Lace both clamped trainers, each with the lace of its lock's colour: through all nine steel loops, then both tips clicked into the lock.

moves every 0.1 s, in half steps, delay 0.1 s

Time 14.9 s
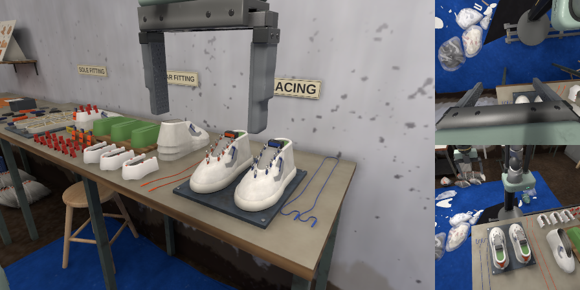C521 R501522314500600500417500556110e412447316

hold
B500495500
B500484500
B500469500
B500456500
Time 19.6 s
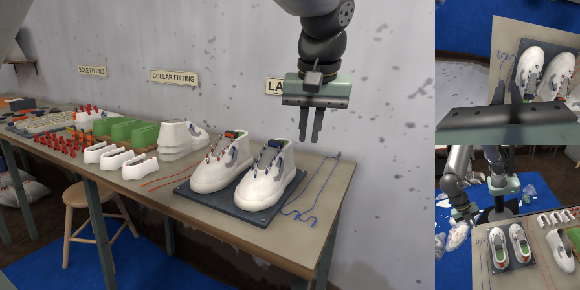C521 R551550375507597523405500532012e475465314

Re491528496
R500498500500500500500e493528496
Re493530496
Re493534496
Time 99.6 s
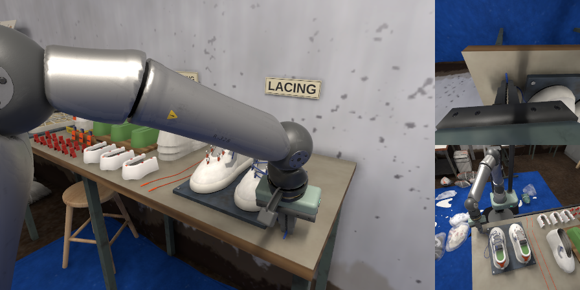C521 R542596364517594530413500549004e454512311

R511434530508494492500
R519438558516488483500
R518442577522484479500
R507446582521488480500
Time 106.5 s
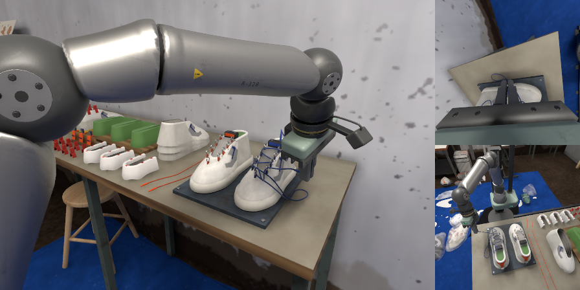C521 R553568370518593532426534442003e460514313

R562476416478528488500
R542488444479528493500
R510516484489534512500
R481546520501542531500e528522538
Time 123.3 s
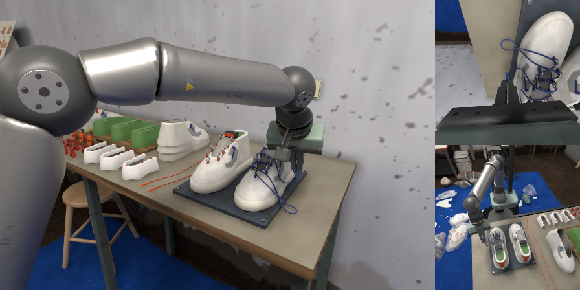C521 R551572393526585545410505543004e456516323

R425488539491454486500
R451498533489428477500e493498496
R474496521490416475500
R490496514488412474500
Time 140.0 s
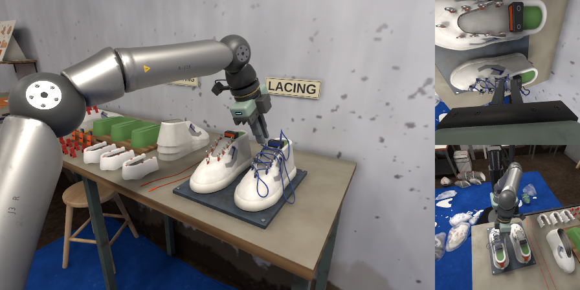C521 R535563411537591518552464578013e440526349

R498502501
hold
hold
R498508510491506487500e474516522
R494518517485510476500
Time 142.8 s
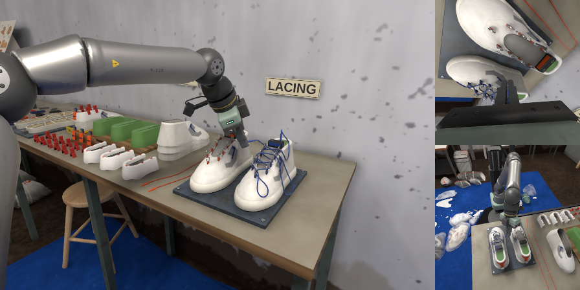C521 R523566411540587530485474596003e430517337

R523496464477400478500e536484453
R527498472477402476500e536496478
R534500477476402472500e539502491
R543500475479402468500e543506500
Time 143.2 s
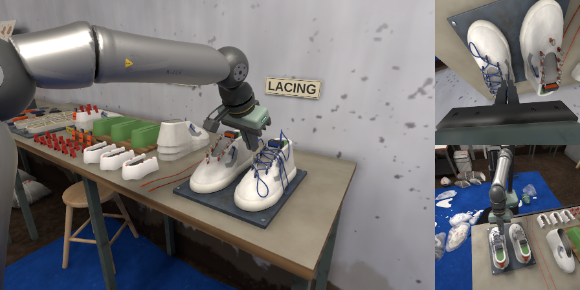C521 R528566403528587540421497561003e439513325

R549502477479402468500
R556502474479404468500
R564504472479406468500
R574506467477412470500
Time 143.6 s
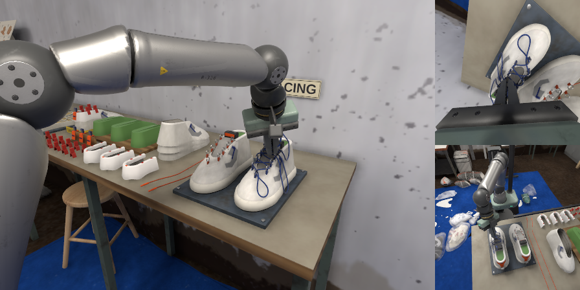C521 R540566398518589543403524490003e449515326

R589510458476428472500
R599512448477448476500
R600502428480480483500
R596490408482508487500
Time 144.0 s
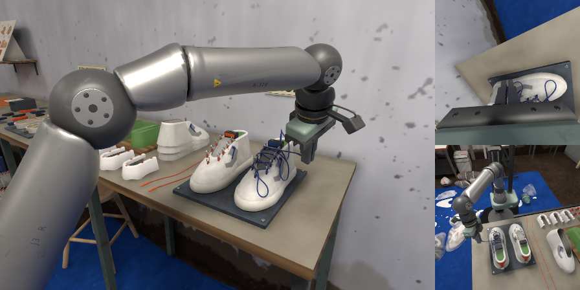C521 R560568387516593535425534443003e466523331

R589480396484520490500e546524497
R582480399484522490500e544526496
R561482418484522490500e533520498
R538488445487522495500
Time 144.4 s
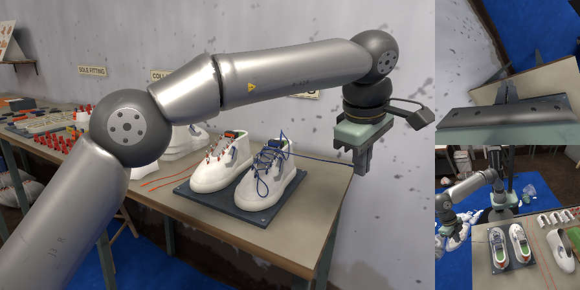C521 R579564365527594520420533449003e478529330

R505506487498522510500
R478526521508522525500
R455548549515522532500
R439566565516522535500
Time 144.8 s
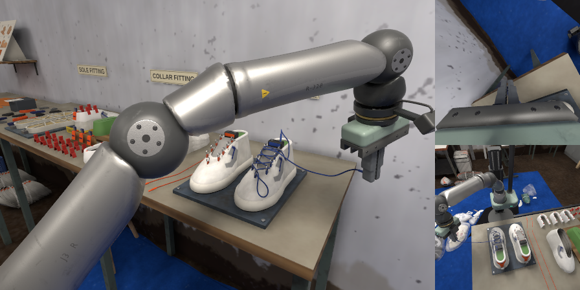C521 R578567365519597516410524464003e483533330

R430576567514520534500
R432580560515524532500
R436584544513546524500
R441584523507562512500e429464520
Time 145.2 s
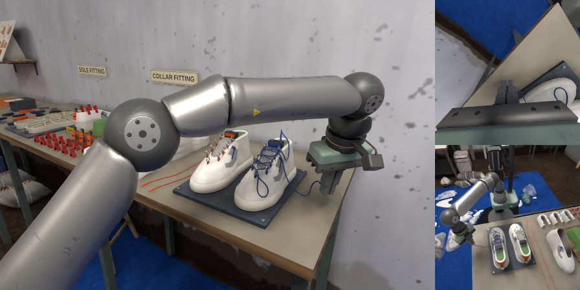C521 R564584378499597526401504485003e479533334

R455560499503554505500
R474536481500536500500
R490516475500516500500
R496506481500504500510
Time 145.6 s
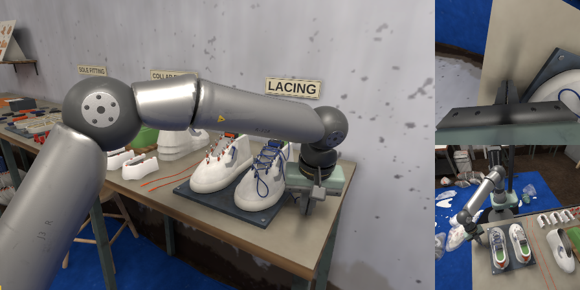C521 R555596377506596528402500520003e467526336

R503502486500500500509
R501498496496500501500
R500486500485500504500
R501472506476500506500
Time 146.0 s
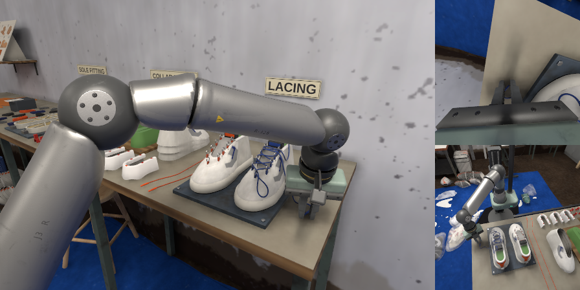C521 R555596375505597525402500521012e466525335

R507472529487500503500
R510482550505500497500
R508492537509500498500
hold
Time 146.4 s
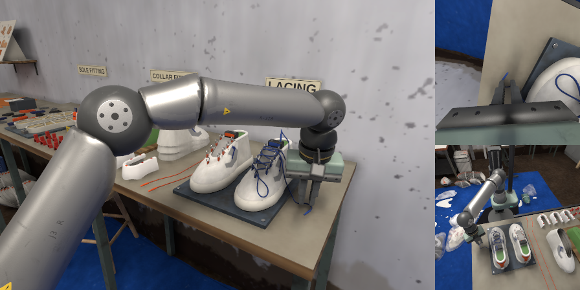C521 R557591382504598520402500521012e469529340

hold
hold
hold
R502502499500516500500
R506506499498534500500
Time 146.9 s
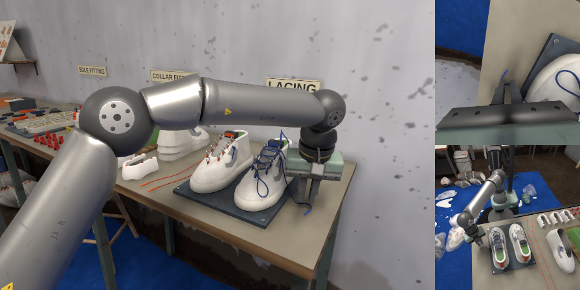C521 R557591383504598521402500521012e469530340

R510510500498550501500
R513512499498560501500e491514527
R513512497498564501500e490518531
R510512500498558501500e493516527
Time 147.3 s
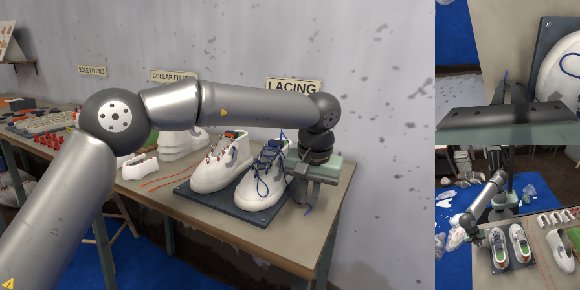C521 R559593382510598516415500553012e467531344

R508516500498536501500
R504520499
R500516500
R498508501
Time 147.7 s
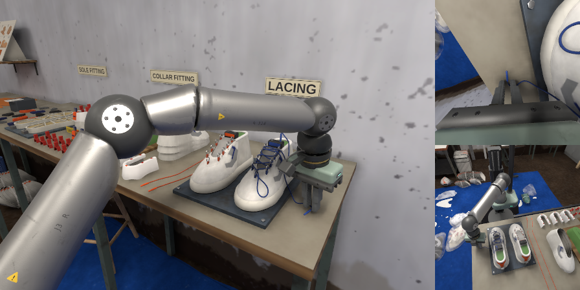C521 R561596382513598512434500575012e467534348

hold
R500502500500500500488
hold
hold
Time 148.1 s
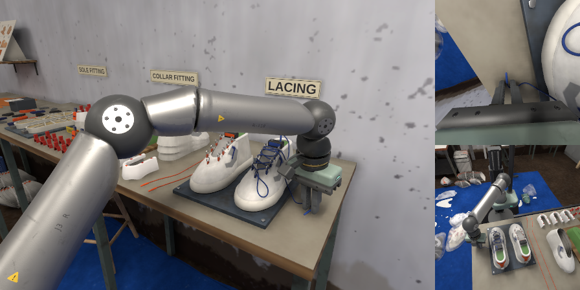C521 R560597382513598512434500575007e467534348

hold
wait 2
R500472500
R500442502502498499500
R498416510511488488500
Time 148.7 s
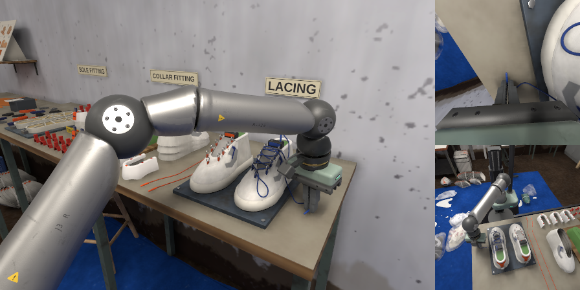C521 R560595382513598512434500575004e467534347

R496404526522478479500
R486398540529472474500
R477406552534470471500e450450453
R461414552545478466500
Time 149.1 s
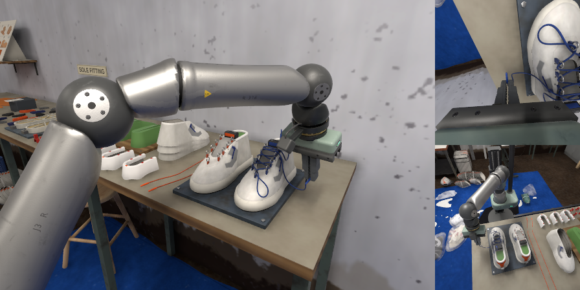C521 R559575388523593528424499564004e461525339

R445424548555488460500
R433438547559496459500
R429454555557498462500
R448470570535502476500
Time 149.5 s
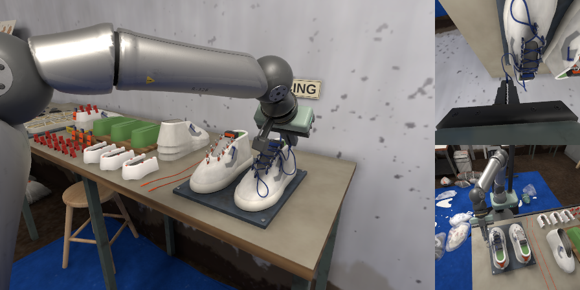C521 R548558399542565563417500555004e444512319

R479486587
R512510595
R536526579
R532530547
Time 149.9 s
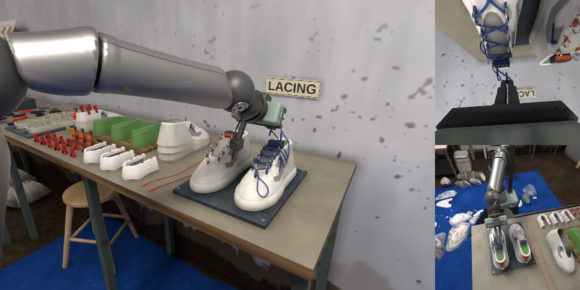C521 R542555417548550572417500556004e442512321

R511522513
R496508493
R493504488
R491502486
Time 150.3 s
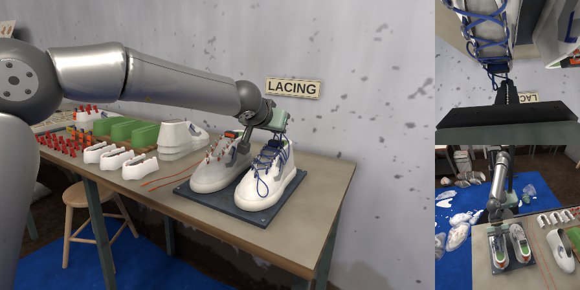C521 R545560422548550572417500556004e446515327

R490502483500498502500
R491502486
R495504488
R496502493
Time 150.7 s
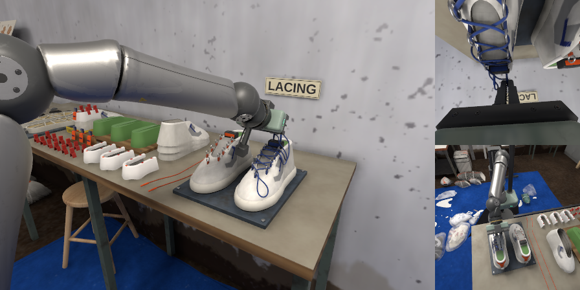C521 R544559420548549573417500555004e445513324

hold
R499494498
R500488498
R499484498e491500504
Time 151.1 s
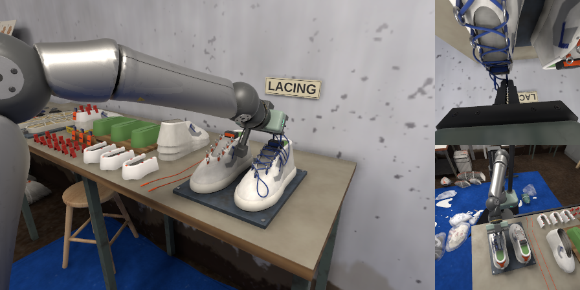C521 R544559420548550572417500555004e445513323

R497486495
R492492492
R491498486
R492500490
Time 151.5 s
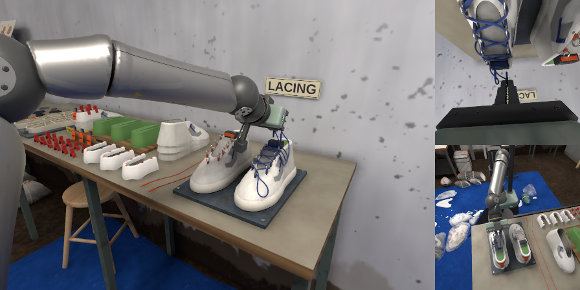C521 R543557418548550572417500555004e443513323

R497504495
hold
hold
hold
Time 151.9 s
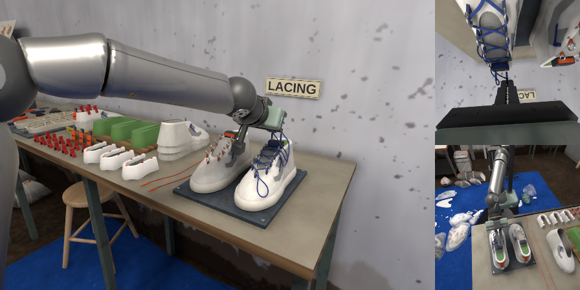C521 R542557417548550572417500555004e442512321

R500504500
R500508500
R500510500
R500512500
R500516500
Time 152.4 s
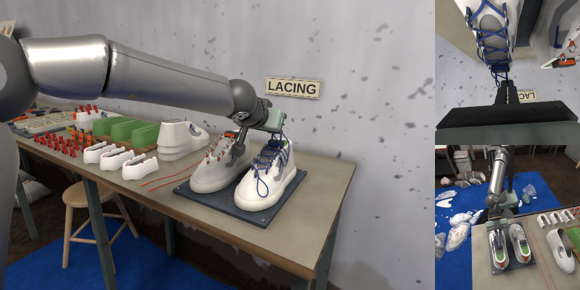C521 R542558417548550572417500555004e443512321

R501518502
R501518502
R501518502
R501512502
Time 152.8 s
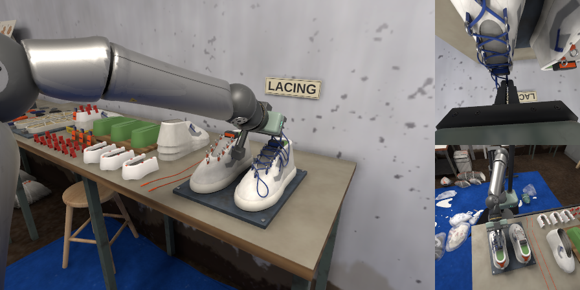C521 R542560417548549573417500555004e443512321

R500512502
hold
hold
R500506500
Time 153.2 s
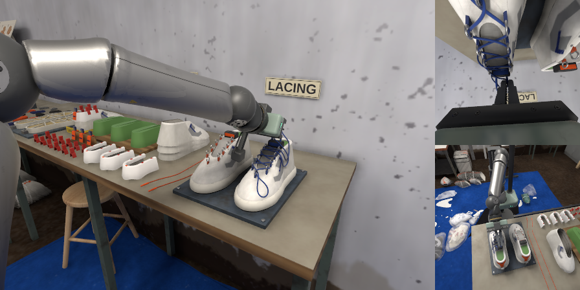C521 R542561417548549573417500555004e443512321

R500500500500500500510
R500500500500500500509
R500498500500500500500
hold
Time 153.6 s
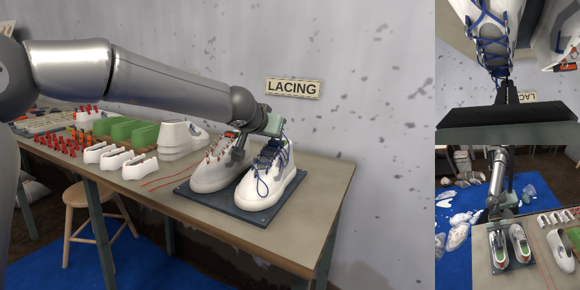C521 R542561417548549573417500555004e443512321

hold
hold
R498500500
R494496492
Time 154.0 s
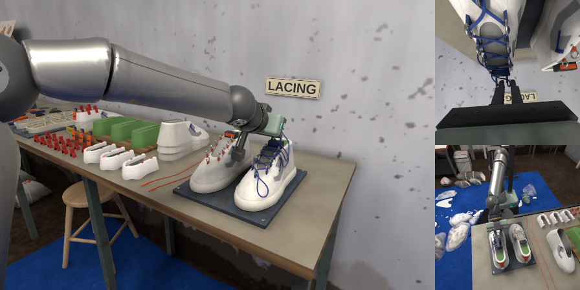C521 R542560417548549573417500555013e443512321

R490490483
R492488482498500501500
R500490484
R516492483
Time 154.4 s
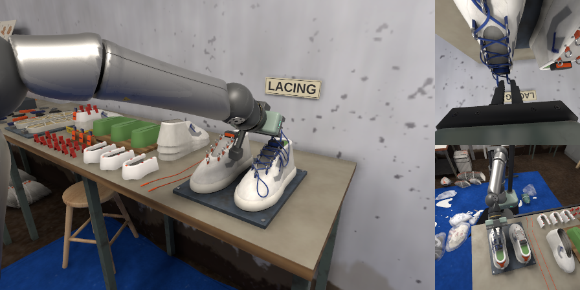C521 R540559414548549573417500555013e442511318

R529496482
R526504494
R519506507
R513510515
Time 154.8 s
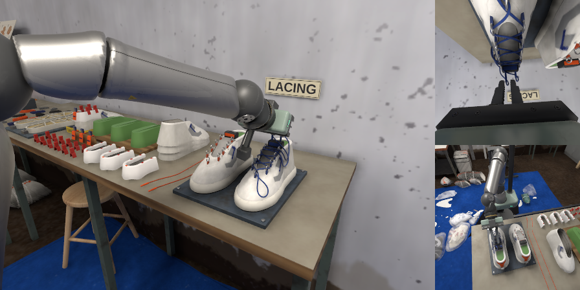C521 R545558411548550572417500555013e443511318

R511512515
R506506508
hold
hold
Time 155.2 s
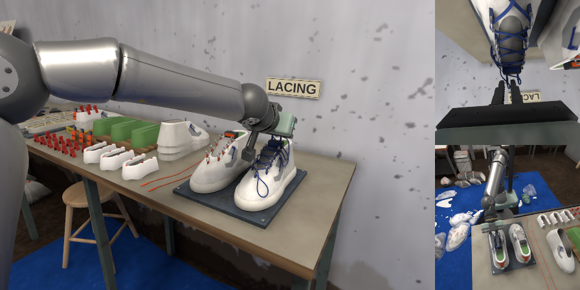C521 R547560414548550572417500555013e445513322

R500500500500500500488
hold
hold
hold
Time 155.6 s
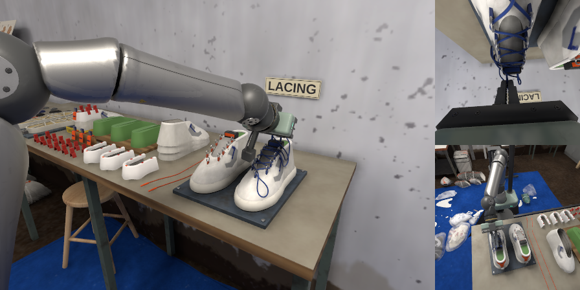C521 R547560414548550572417500555004e445513322

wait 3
R500508502
R501516502
R501520502
R501520504
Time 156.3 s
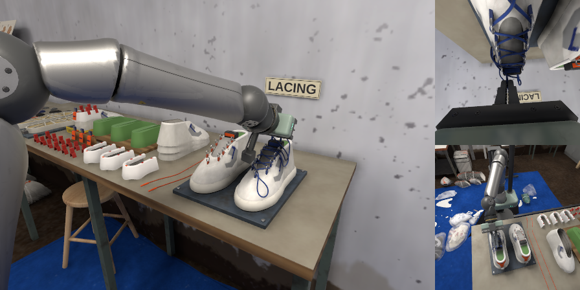C521 R547561414548549573417500555004e446513322

R501512502
R501514502
hold
hold
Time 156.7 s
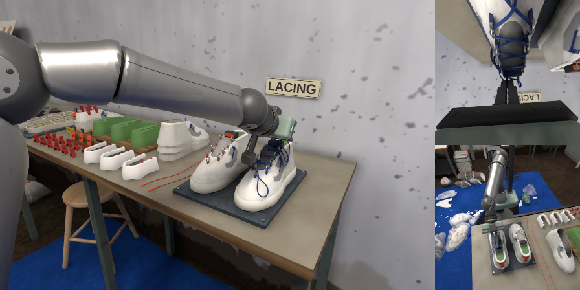C521 R547561414548549573417500555004e446513322

R500506502
R500500500500500500510
R500500500500500500509
R500498500500500500500
hold
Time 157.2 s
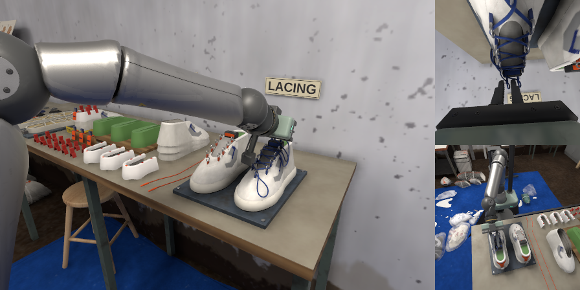C521 R547561414548549573417500555013e446513321

R499498498
R496496491
R490488483500500502500
R484470480490500508500e478496499
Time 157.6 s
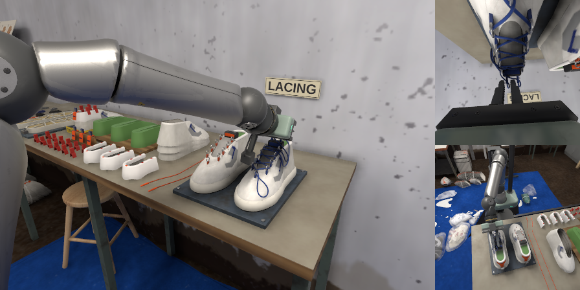C521 R547561413548549573417500555013e445512321

R481454477478500515500e473500516
R473452477471502520500e482502514
R452466486472508522500
R422482506474510521500
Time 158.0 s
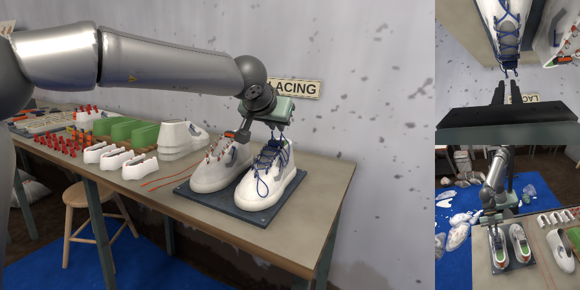C521 R542552408543563565417500556013e441512321

R392490531477512519500
R377494542479512520500
R374498543479512520500
R382500537477512519500
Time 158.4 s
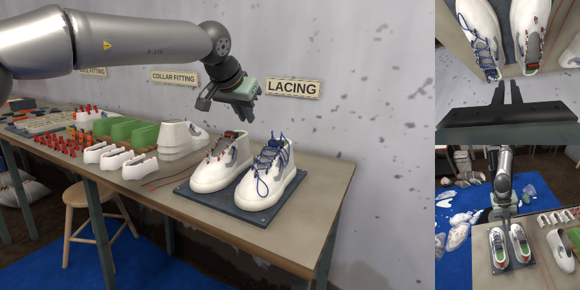C521 R520549413537579549422498563013e433512322

R387502534476512521500e469516544
R387506532478512521500e469520550
R387508532478510521500
R393508532479510520500
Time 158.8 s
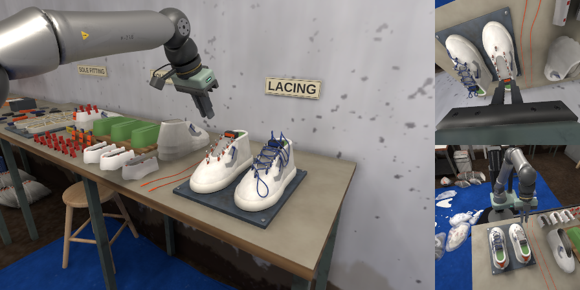C521 R495549420529591531429499571013e426514330

R416510525482508516500
R440508516487506511500
R471504509494502507500
R491502504
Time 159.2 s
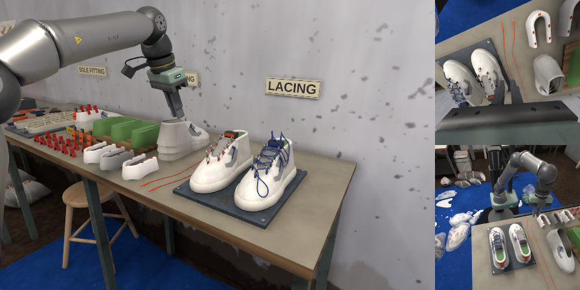C521 R477550425520597516434501575013e423519339

hold
hold
hold
hold
Re502520507
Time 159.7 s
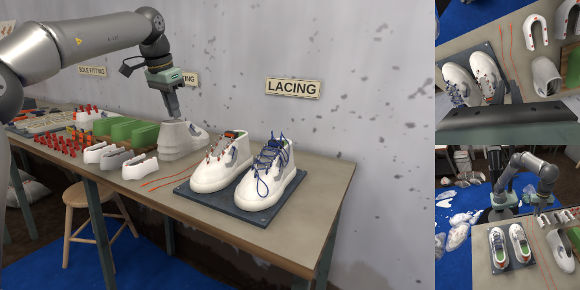C521 R476551425519597516434500575013e423519340

Re506534510
Re510538511
Re512536511
Re510532511
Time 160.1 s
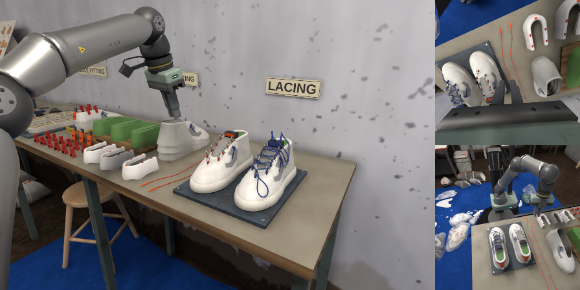C521 R476551425519597516434500575013e424525341

Re508524508
hold
hold
hold
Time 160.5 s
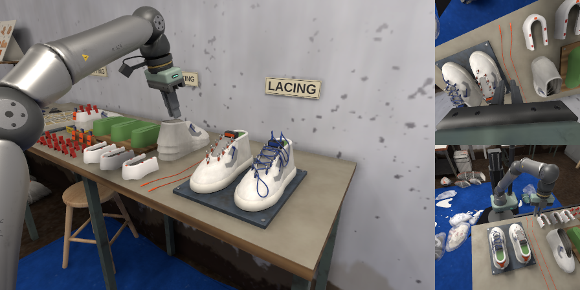C521 R476550426519597516434500575013e426530343

R500502500
hold
R500502500
R494522492
R484550482502498499500
R475578469503496497500
